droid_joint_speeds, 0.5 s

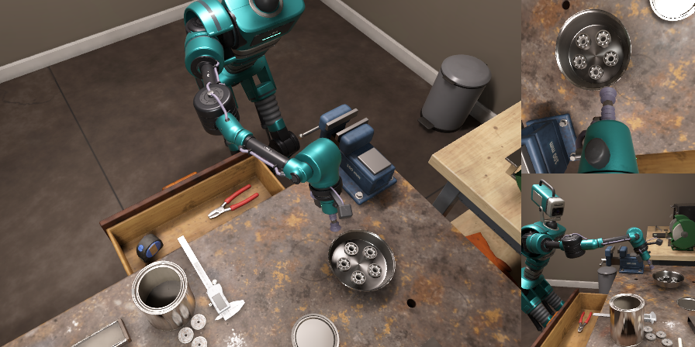R joints 122 28 -80 41 -103 71 15, 695 -214 89, 48 1 -88, -3 -100 -2, 40. Torso joints 361. Camera 961 -589 896, -49 32 -81, 55 84 0

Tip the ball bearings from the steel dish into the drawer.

[-0.17, -0.28, 0.05, -0.59, 0.02, -0.26, -0.32, 0.00, 0.000]
